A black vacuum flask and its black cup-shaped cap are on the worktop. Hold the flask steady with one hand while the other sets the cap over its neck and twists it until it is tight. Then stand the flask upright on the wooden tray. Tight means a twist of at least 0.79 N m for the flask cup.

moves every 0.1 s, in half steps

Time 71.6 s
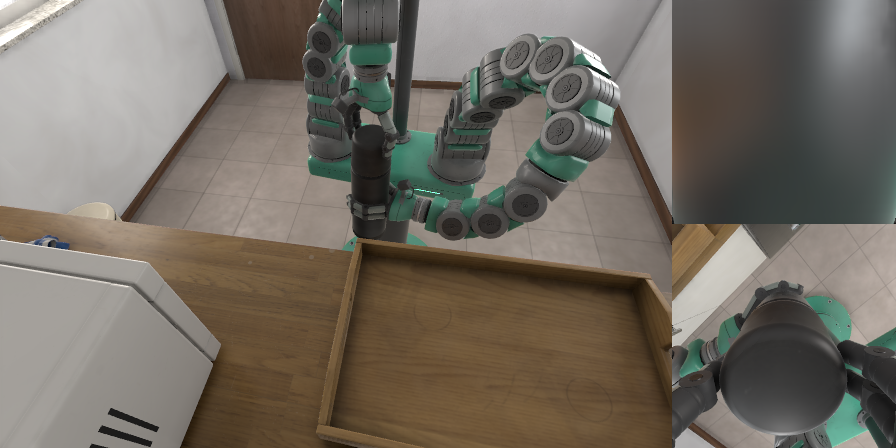C551 R506624398500600501437500577077t500451645i512545647m488546646e511559460 L499666402409500542542500591053t500538644i512468645m488468645e600616382

R500500500500522500500 L500498500500500496500
hold
hold
R500500500502536502500
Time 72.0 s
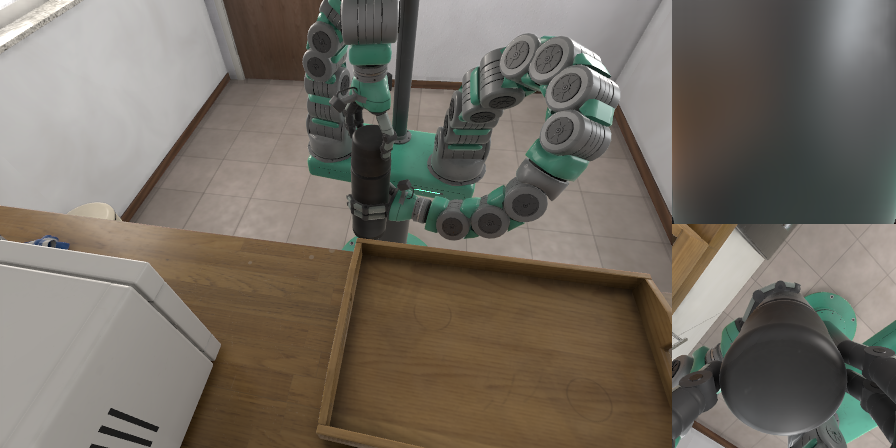C551 R506624398500600500444500583077t500451645i512545647m488546646e511559460 L499666402409500542542500591053t500538644i512468645m488468645e600616383

R500500500502566502500
R502500500500554500500
R500500502500522500500
hold
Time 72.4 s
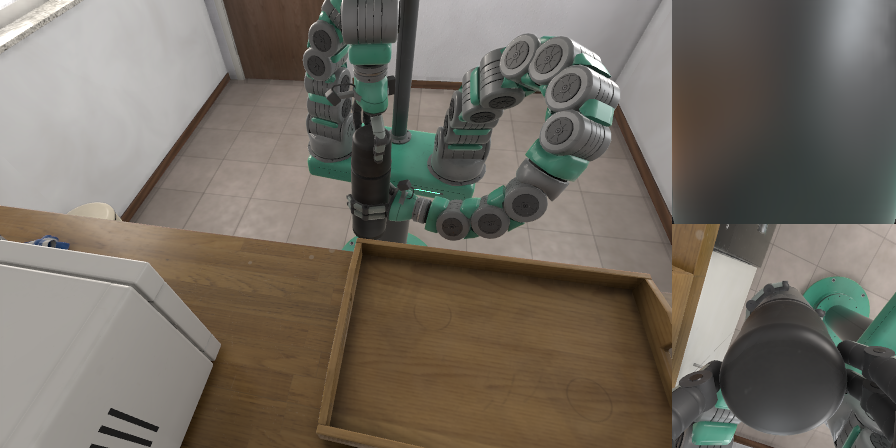C551 R506624398500600500474500597077t500451645i512545647m488546646e513560460 L499666402409500542542500591053t500538644i512468645m488468645e599616382

R500500500
R502500500502504500500
R502500500502522500500
R500500500502540502500
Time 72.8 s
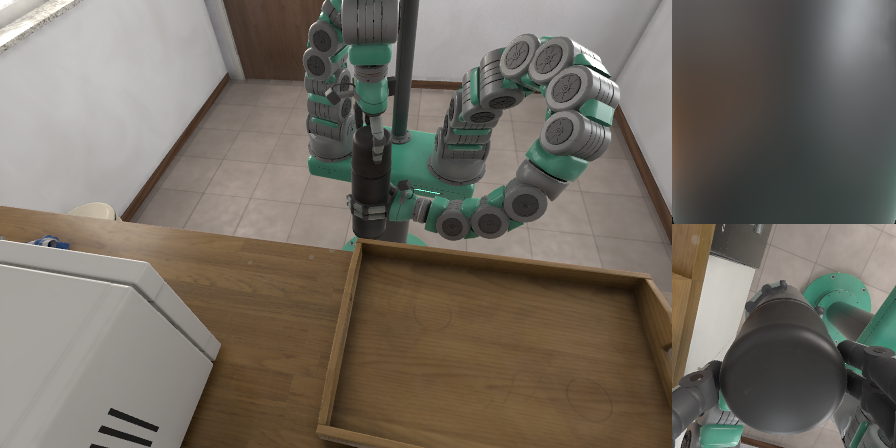C551 R507624398500600500484500599077t500451645i512545647m488546646e513561459 L499666402409500542542500591053t500538644i512468645m488468645e600616382

R500500500502532502500
R500500500502514500500
hold
hold
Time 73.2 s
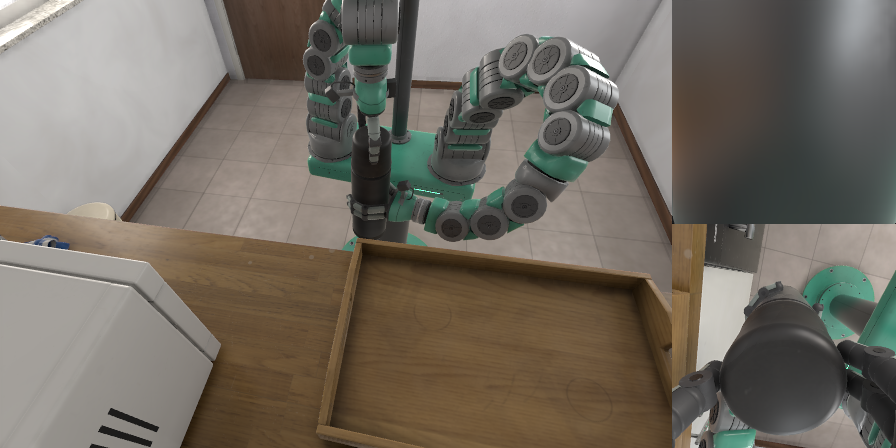C551 R507624398500600500493500600077t500451645i512545647m488546646e513561459 L499666402410500543543500590053t500538644i512469645m488468645e598615382

Rt500520499i500484499m500484499
R500498502502506500500t500501500i500500501m500500501
Rt500499500i500501500m500501500
R500500500500498500500t500499500i500501500m500501500
R500500500500460500500t500498500i500502500m500501500
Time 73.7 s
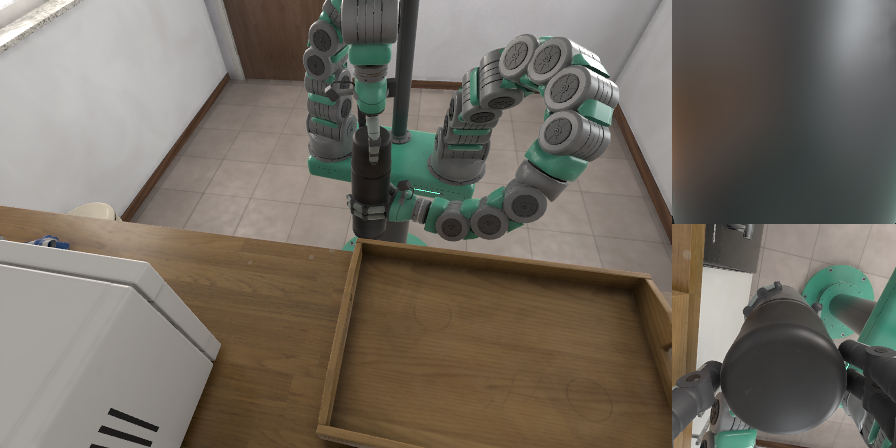C551 R507624398500600500493500600082t500449645i512547647m488549647e513561459 L499666402410500543543500590053t500538644i512469645m488468645e599616382

R500500500500416500500t500509500i500496500m500496500
R500500500500392500500t500523498i500484499m500485499
R502500500500394500500t500537494i500473496m500474497
R500500500500432500500t500539492i500469495m500470496
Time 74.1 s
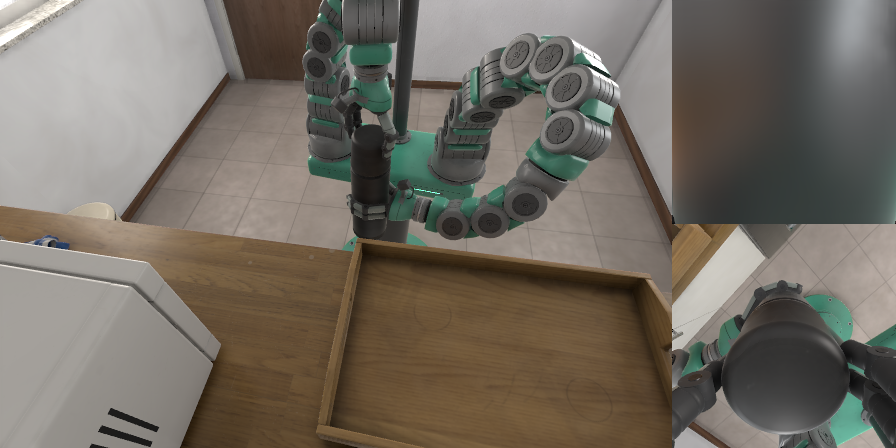C551 R507624398500600501433499574079t500451645i512547647m488548647e511559460 L499666402409500542542500591053t500538644i512469645m488468645e600616383

R500500500500472500500t500539492
hold
hold
R500500500500514500500m500470496
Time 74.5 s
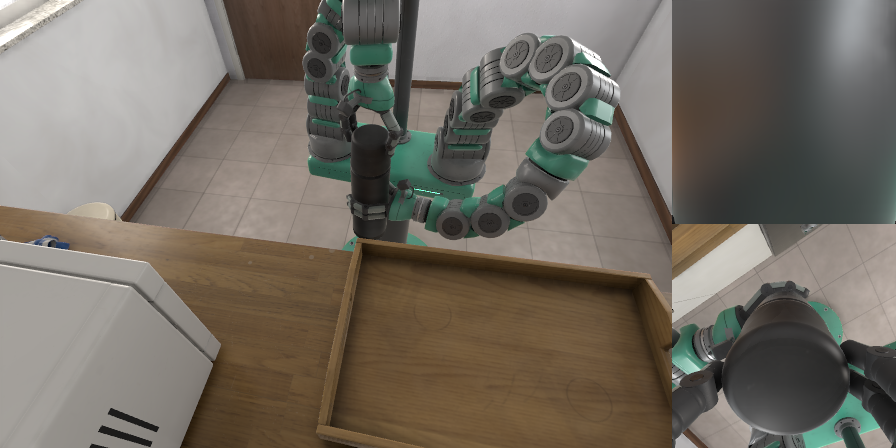C551 R507624398500600501424500565078t500452645i512547647m488548647e510559460 L499666402409500542542500591053t500538644i512469645m488468645e600615383

R500502500500526500500
R500502500500522500500
hold
hold
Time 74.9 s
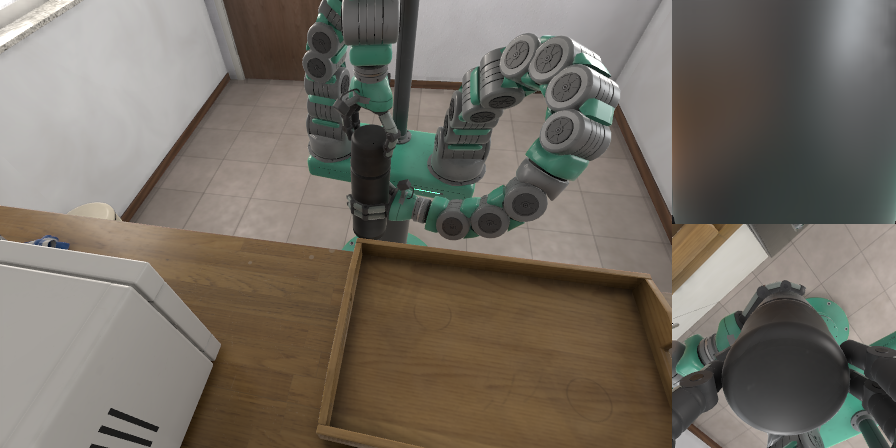C551 R507624398500600501433500574078t500452645i512547647m488548647e511559459 L499666402409500542542500591053t500538644i512469645m488468645e600616383

R500500500500512500500 L500496500500500498500
R500500500500524500500
R500500500500520500500
hold
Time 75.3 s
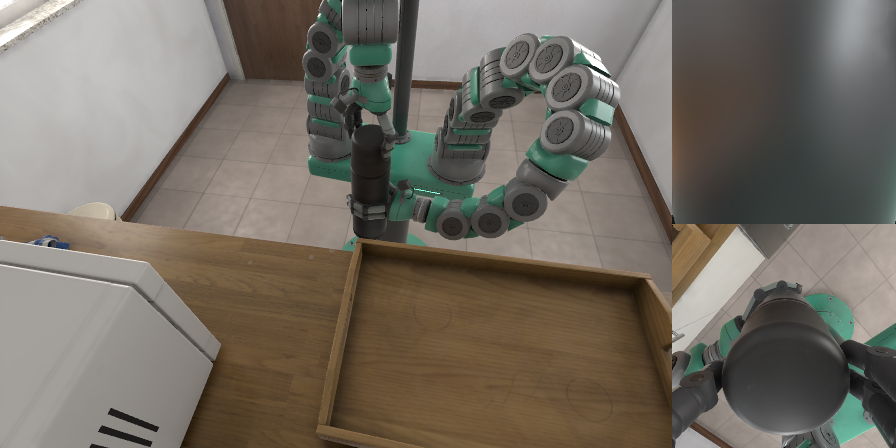C551 R507624398500600501441500581078t500452645i512547647m488548647e511559459 L499666402409500542542500591053t500538644i512469645m488468645e600616383

hold
R500502502500514500500
R500502502500526500500
R500500500500520500500
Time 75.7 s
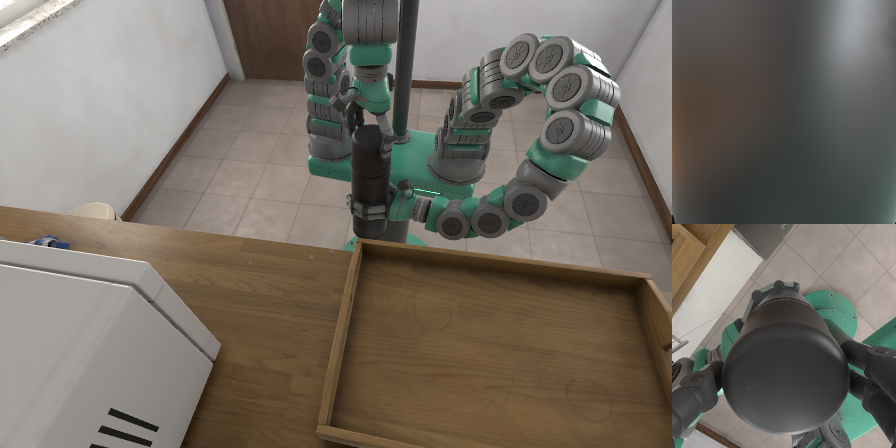C551 R507624398500600501447500585078t500452645i512547647m488548647e511560460 L499666402409500542542500591053t500538644i512469645m488468645e600616383

R500500500500508500500
hold
hold
R500502500500514500500
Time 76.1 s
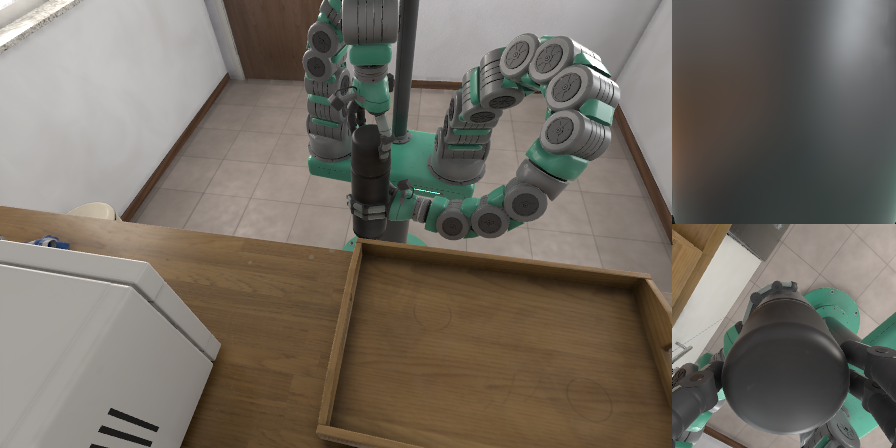C551 R507624398500600501452500588078t500452645i512547647m488548647e512560460 L499666402409500542542500591053t500538644i512469645m488468645e600616383

R500502500500526502500
R500500500500520502500
R500500500500508500500
hold
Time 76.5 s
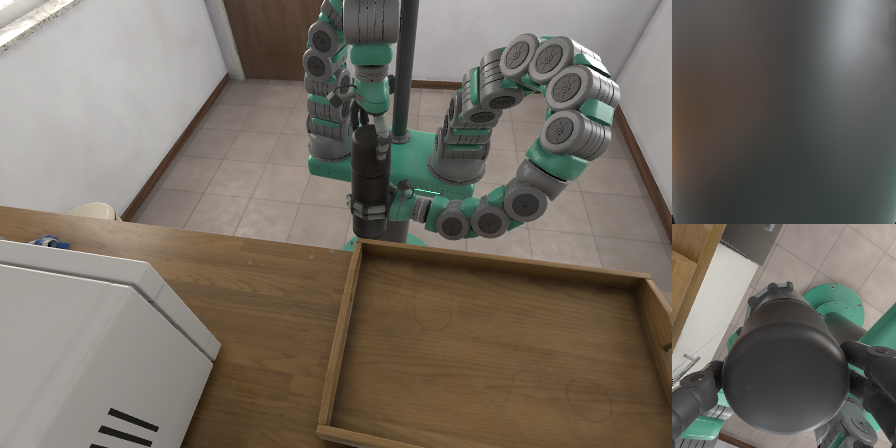C551 R507624398500600500463500593078t500452645i512547647m488548647e512560459 L499666402409500542542500591053t500538644i512469645m488468645e600616383

hold
R500502500502514500500
R500502500502526500500
R500502500500520500500
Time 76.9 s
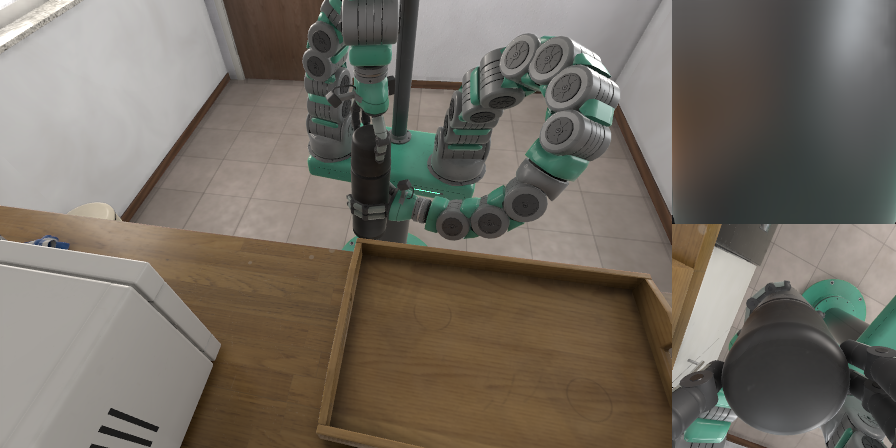C551 R507624398500600501472499596078t500452645i512547647m488548647e512560459 L499666402409500542542500591053t500538644i512469645m488468645e599616382

R500500502500508500500
hold
hold
R500502500500514502500
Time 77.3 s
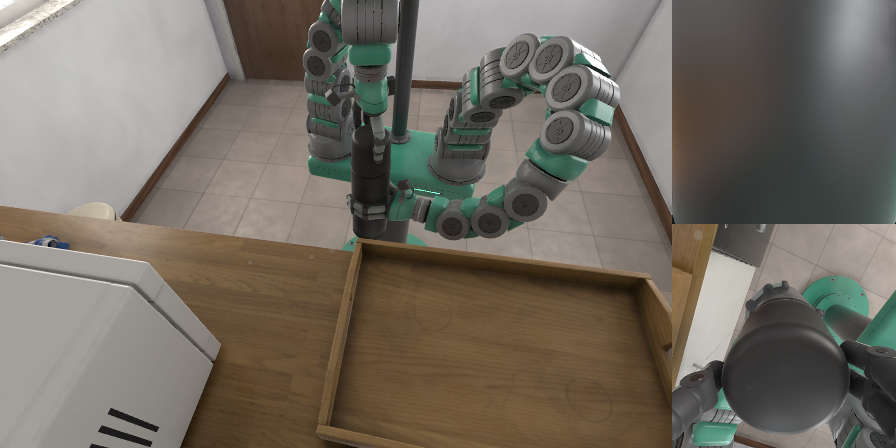C551 R507624398500600501475500597078t500452645i512547647m488548647e512560459 L499666402409500542542500591053t500538644i512469645m488468645e599616383

R500502500500526502500 L500498500
R500502500500522500500
hold
R500500500
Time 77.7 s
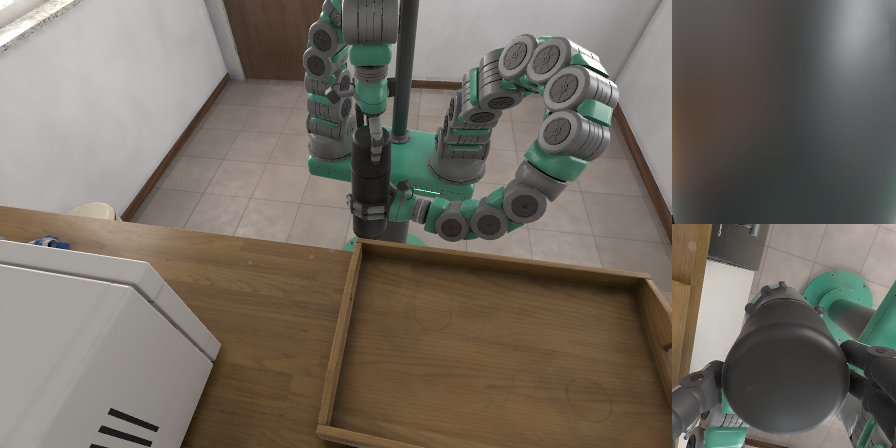C551 R507624398500600500485500599078t500452645i512547647m488548647e513561459 L499666402410500544544500590053t500539644i512469645m488469645e598615382

L500496500500492498500
hold
hold
R500502500502516500500
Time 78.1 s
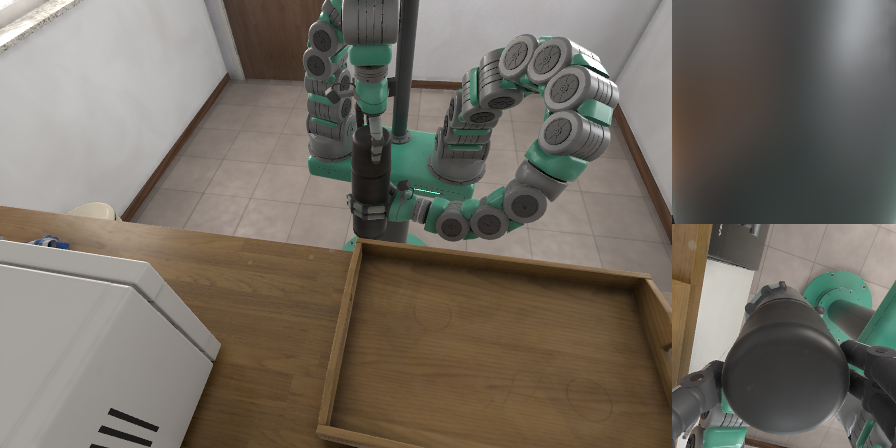C551 R507624398500600500485500599078t500452645i512547647m488548647e513561459 L499666402410500543543500590052t500539644i512469645m488469645e599615382

R500500500502524500500 L498498500500492498500
R498500500500522500500 L498498498500490498500
L500496498i500520495m500520495
hold
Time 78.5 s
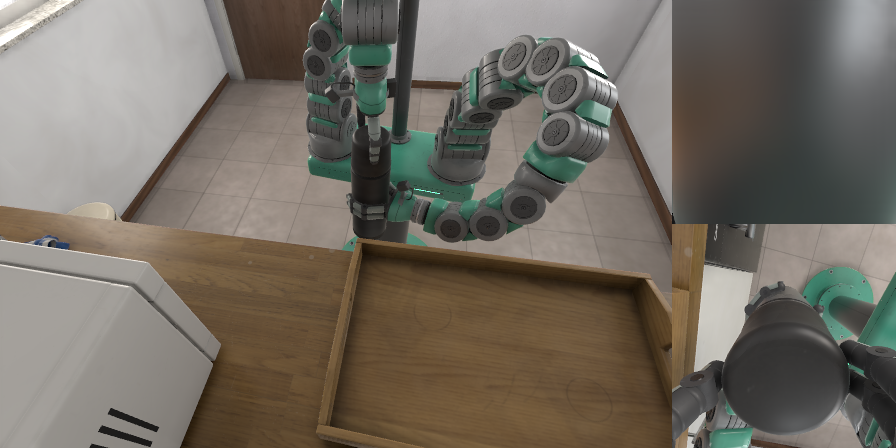C551 R507624398500600501491499600078t500452645i512547647m488548647e513561459 L499666402411500545545500589052t500539643i512470645m488470645e598615381

L500498500498484498500
Le511500511
L500498498500482498500e507498507
Le505498507
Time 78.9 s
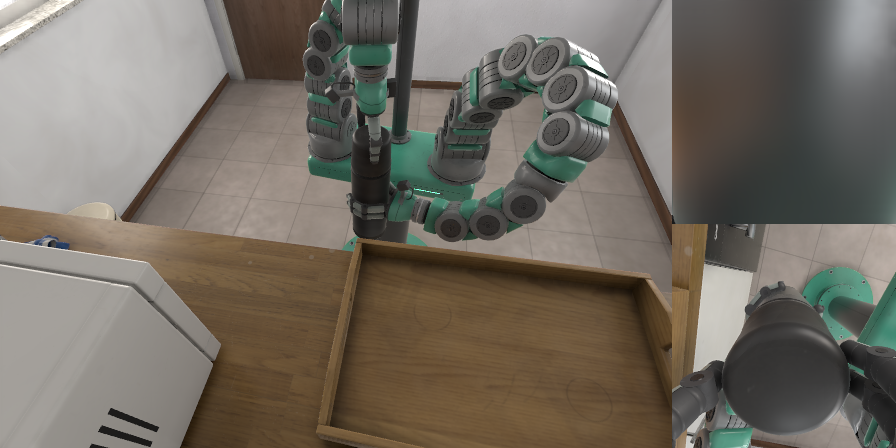C551 R507624398500600501490499600078t500452645i512547647m488548647e513561459 L499666402410499544544500590052t500539643i512470645m488470645e597615381

R500502500 L500498498498484496500e517504510
Le527510511
Le527510511
L502496500498482496500e525510511
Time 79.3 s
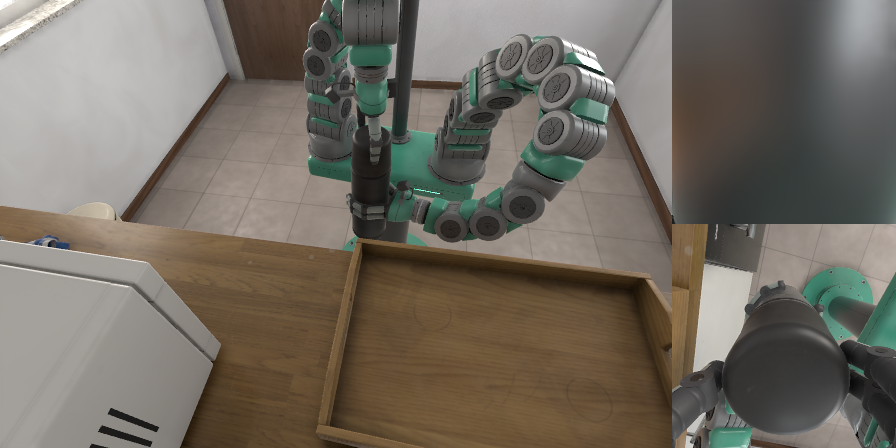C551 R507624398500600501490499599078t500452645i512547647m488548647e513561459 L499666402410499544544500590052t500539643i512470645m488470645e596614381

Le525508511
Rt500529496i500477498m500477498 Le523510509
R498500500500512500500t500510500i500492500m500492500 L500498498e525510509
R498500500500510500500t500499500i500501500m500501500 Le525510509
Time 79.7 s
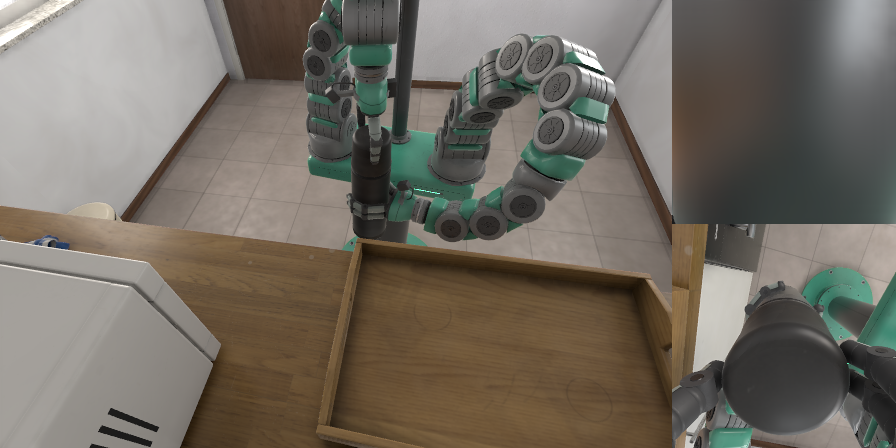C551 R507624398500600501490499599078t500452645i512547647m488548647e513561459 L499666402410499543543500590052t500539643i512470645m488470645e596614381

R500500500500510500500t500499500i500501500m500501500 Le525510509
R502500502500508500500t500498500i500502500m500502500 Le521510506
R502500502500504500500t500498500i500503500m500502500 Le510506501
R500500500t500498500i500503500m500502500 L500496502500498496500e502502498
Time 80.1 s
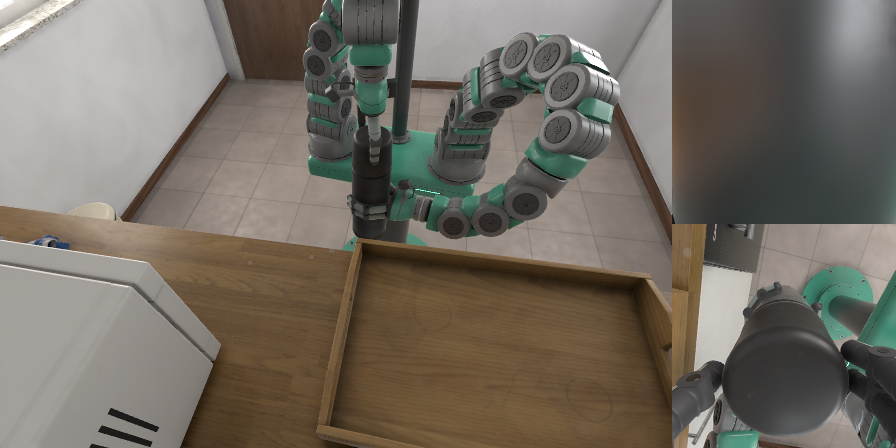C551 R507624398500600501492499600083t500450645i512548647m488550647e513561459 L499666402408499539539500592052t500539643i512470645m488469645e599615383

R500496500t500492500i500508500m500507500 Le497500494
R500488500498500498500t500487500i500513500m500512500 L500498502500502496500e495498495
R500476500496502497500t500486501i500517500m500517500 L500496502498502496500e495498495
R498462502491504495500t500486500m500512500 L500496500498502496500e493498495
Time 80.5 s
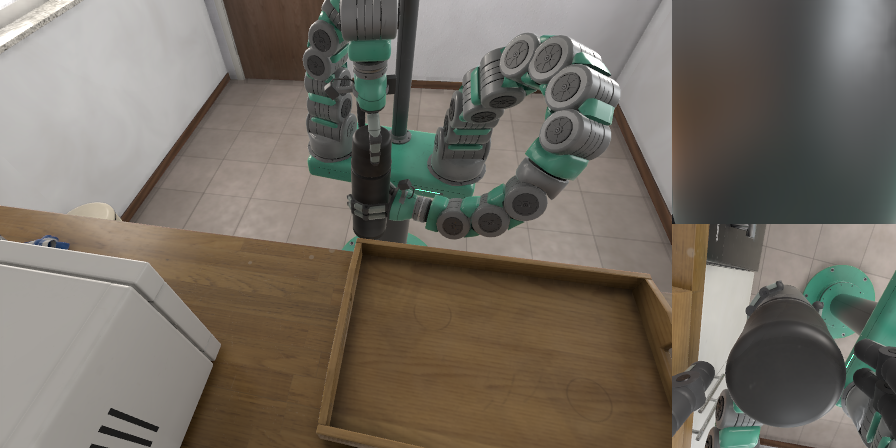C551 R507621398501600499493501600106t500438646i512561647m488562647e512560460 L499666402408500540540500592052t500539643i512470645m488469645e600616383

R491446513487504491500 L500496500500502496500e494498497
R481436526482504488500 Le493498495
R465442548480504484500t500499500
R452454568478502484500t500501500 L500496500498500498500
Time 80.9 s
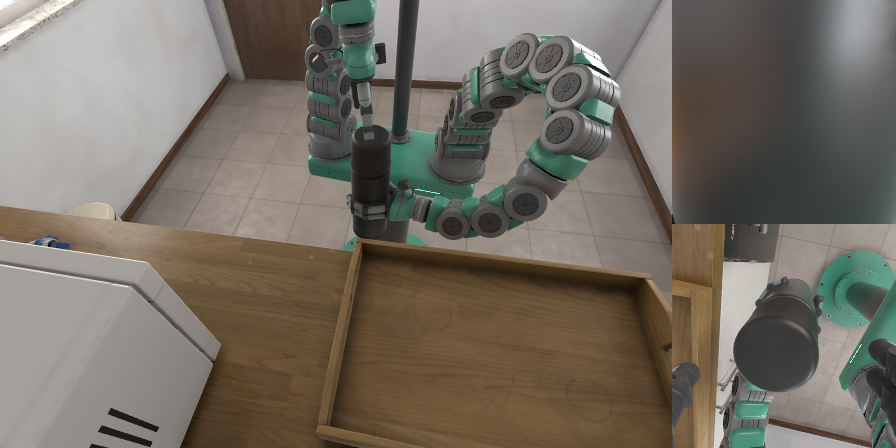C551 R503610403509599488496513599122t500429645i512568647m488568647e508553472 L499666402409500541541499591052t500539643i512470645m488469645e600615383

R445464581478502484500 L503486494498498498500
R445468581480500486500e460478618 L506474485498496498500
R450472572482500488500e454482604 L511452473500492498500
R459478559485500492500 L514432462500488498500
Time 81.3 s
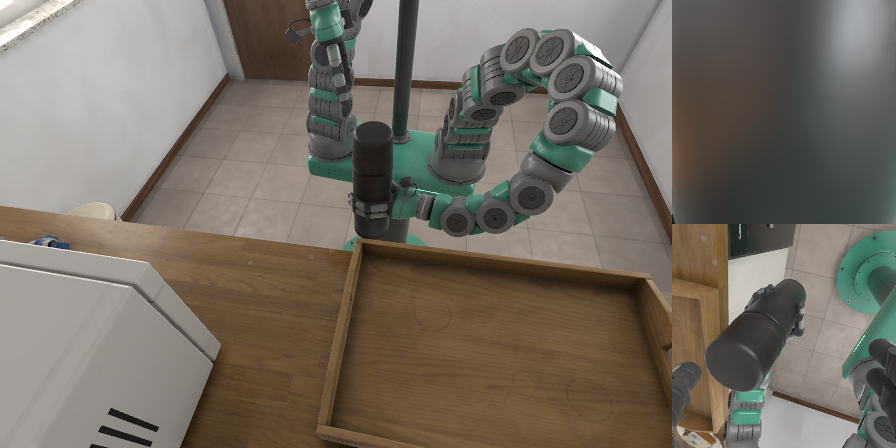C551 R493603419520594472499528596121t500431646i512568647m488569647e501549495 L500661399408501539539500592052t500539643i512470645m488469645e601611386

R471486542489500495500 L518414451500484500500
R481490526494500497500 L520404447500484500500e518432552
L521400443498482500500e514430553
R497498504 L522400445498482498500e512434553
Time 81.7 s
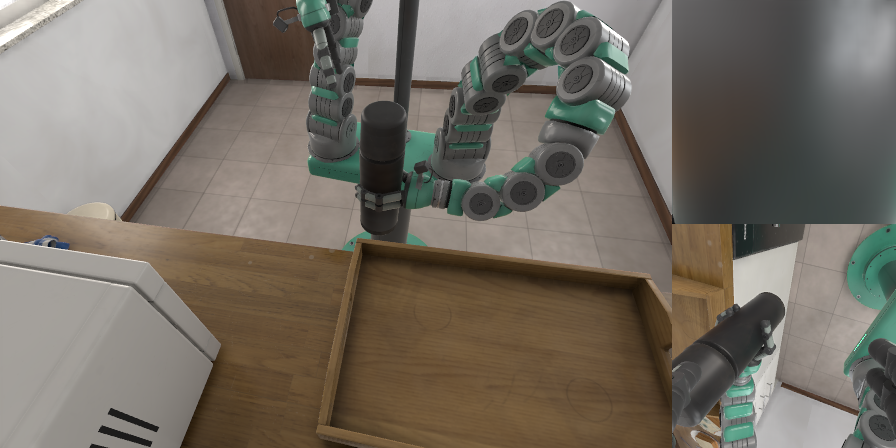C551 R488600425523591467500534594121t500431646i512568647m488569647e497548504 L504642388404500528528500596052t500539643i512470645m488469645e606597396

L521402443500480498500e512442551
L523404441500480500500e510446547
L526414432500480500500e508456533
L529424424500478500500e509466521
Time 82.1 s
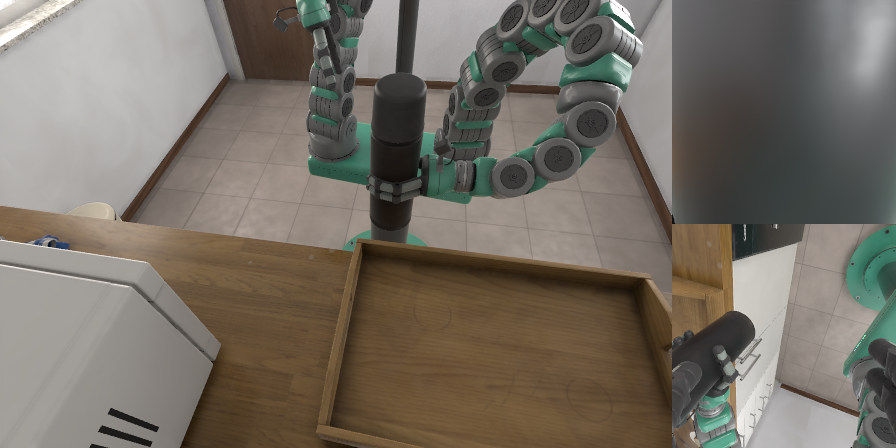C551 R488600425523592467500534594121t500431646i512568647m488569647e497548504 L509623375401501515515500599052t500539643i512470645m488469645e608586405

L532442414500478500500e511480505
L537458403500476500500e511490491
L538480399500478500500e511502476
L538490395500476498500e510508469
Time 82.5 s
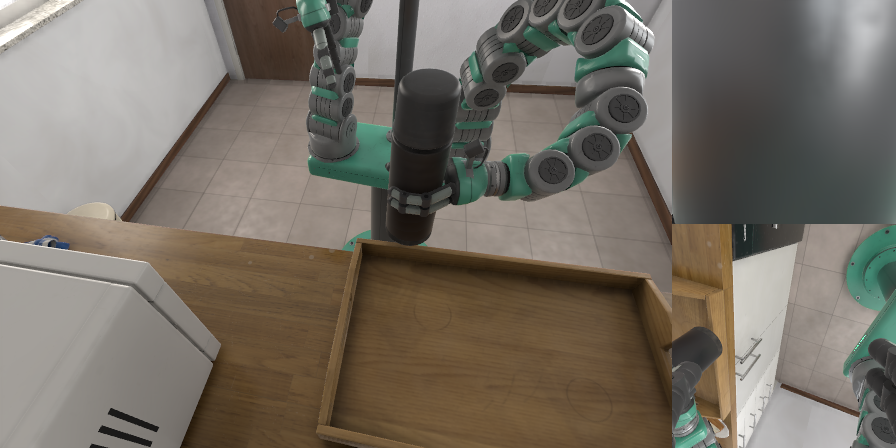C551 R488600425523592467500534594121t500431646i512568647m488569647e497548504 L516614355400500500500500600052t500539643i512470645m488469645e611584404

L538500393500476498500e510514463
L538502393500478498500e505514461
L540500393498478498500e503514461
L538500395500476500500e501514462
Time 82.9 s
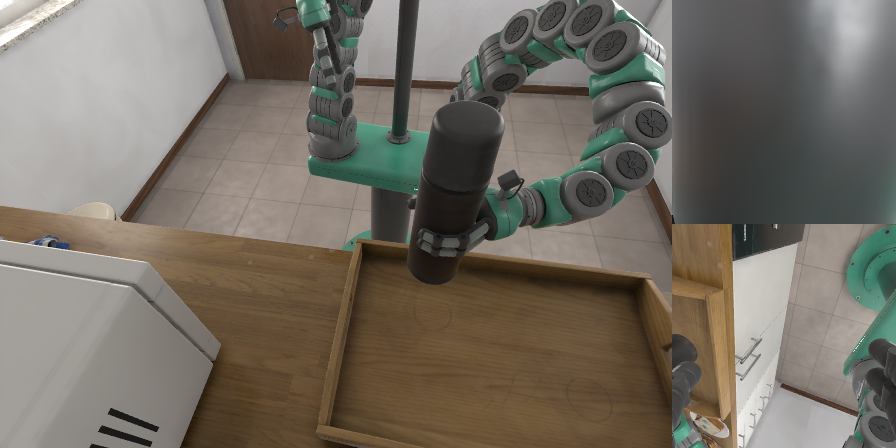C551 R488600425523592467500534594121t500431646i512568647m488569647e497548504 L523614335401501488488501599052t500539643i512470645m488469645e613587396

L538502395500476500500e499516460
L538508395500478498500e499520456
L537526401500480498500e498530450
L533550407500484498500e500542446
